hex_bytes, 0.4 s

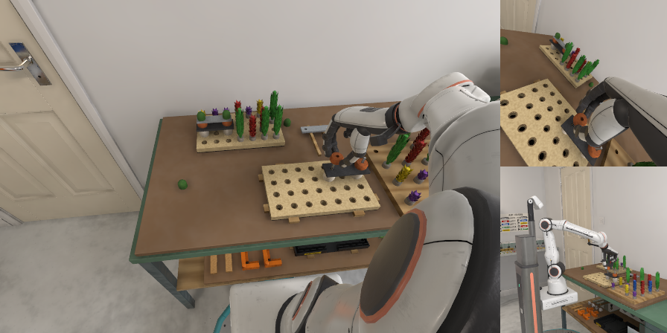R 249 486 458, -4 100 3, -44 -4 90, 26, tips 21 40 177, 34 87 178, 9 87 177, -14 61 79, -31 60 72. Base. Camera 629, 0 76 65, 100 0 0

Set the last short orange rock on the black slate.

7FC7FF86C800800800EBF800800800800800800800800800800800800800800800800800800
